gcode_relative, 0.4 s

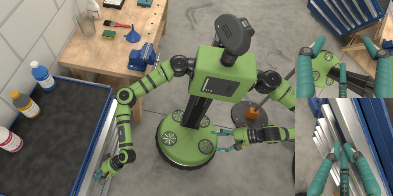R 623 -504 909, 43 -63 -65, 9 -68 73, 17. L 352 28 1068, 7 -82 -57, -22 -57 79, 83. Camera 753 -216 2014, -50 -11 -86, -23 97 1

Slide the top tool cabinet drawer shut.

T1 G91 G1 X-0.1 Y-1.5 Z0.0 A0.0 B0.0 C0.0 S18.2
